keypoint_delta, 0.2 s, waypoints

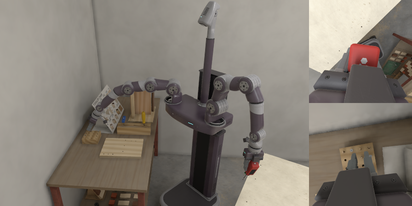R -518 1048 1627, -49 87 2, 5 0 100, 21. L 541 953 1064, 0 100 -1, -100 0 -2, 46. Base. Camera 1908, 0 45 89, 100 0 0

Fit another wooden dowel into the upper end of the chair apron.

R499518499501500501501500501 L500499500511500501491500500 B500501500
